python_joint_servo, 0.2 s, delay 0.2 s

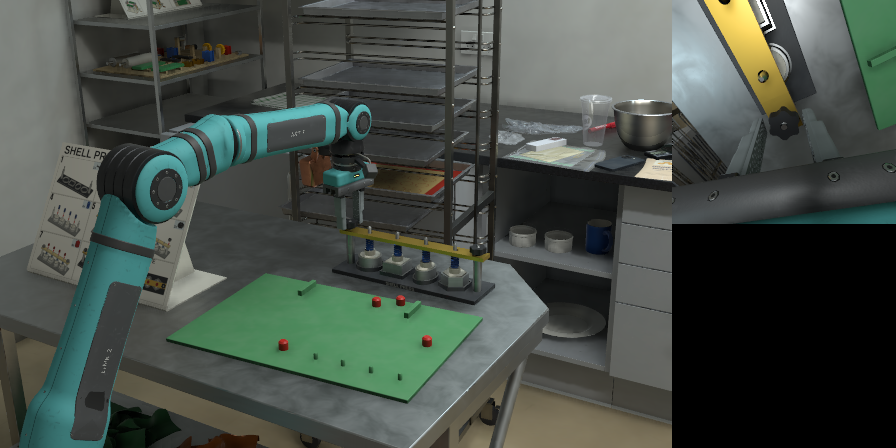R joints -18 24 72 0 84 -84, 852 263 110, 0 0 -100, -98 -22 0, 41. Camera -188 -1311 799, 50 79 -35, 84 -55 -3
arm.servo_j([-0.322, 0.411, 1.258, -0.003, 1.466, -1.471])
arm.gripper.move(0.041)

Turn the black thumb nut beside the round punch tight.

arm.servo_j([-0.320, 0.410, 1.257, -0.001, 1.466, -2.426])
